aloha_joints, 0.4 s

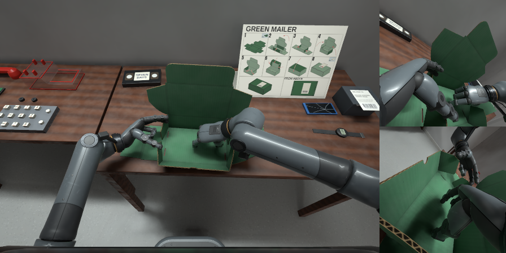R joints 26 51 -55 115 56 -44 -30, 481 -64 20, 22 1 -97, 12 99 4, 45, tips 15 4 123, 27 88 125, 6 44 73, -13 40 65. L joints -9 16 -3 109 87 -55 15, 485 97 97, -9 -98 -16, -99 8 8, 96, tips 17 13 122, 29 -106 123, 6 -107 125, -13 -40 67. Torso joints 673. Base. Head 0 54. Camera 119 0 638, 58 0 -81, 0 -100 0
[-0.164, 0.285, -0.055, 1.897, 1.527, -0.962, 0.269, 1.00, 0.017, 0.013, 0.122, 0.029, -0.106, 0.123, 0.006, -0.107, 0.125, -0.013, -0.040, 0.067, 0.449, 0.890, -0.967, 2.001, 0.985, -0.766, -0.531, 0.47, 0.015, 0.004, 0.123, 0.027, 0.088, 0.125, 0.006, 0.044, 0.073, -0.013, 0.040, 0.065, 0.673, 0.000, 0.000, 0.000, 0.001, 0.949]

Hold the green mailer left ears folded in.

[-0.184, 0.266, -0.043, 1.870, 1.574, -0.971, 0.158, 1.00, 0.017, 0.013, 0.122, 0.029, -0.106, 0.123, 0.006, -0.106, 0.125, -0.013, -0.040, 0.067, 0.446, 0.883, -0.977, 1.973, 1.000, -0.754, -0.552, 0.49, 0.017, 0.004, 0.123, 0.027, 0.089, 0.125, 0.006, 0.044, 0.073, -0.013, 0.040, 0.065, 0.672, 0.000, 0.000, 0.000, -0.001, 0.950]
